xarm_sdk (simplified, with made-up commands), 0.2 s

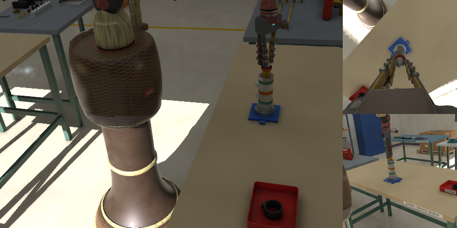R 586 292 255, 1 0 -100, 26 97 0, 30. Base. Camera 1309 -980 978, -59 59 -55, 74 66 -9
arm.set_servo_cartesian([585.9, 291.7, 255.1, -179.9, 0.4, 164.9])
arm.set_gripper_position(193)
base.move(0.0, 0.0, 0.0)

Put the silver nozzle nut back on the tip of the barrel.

arm.set_servo_cartesian([585.1, 292.3, 254.3, -180.3, 0.3, 134.9])
arm.set_gripper_position(130)
base.move(0.1, 0.0, 0.0)
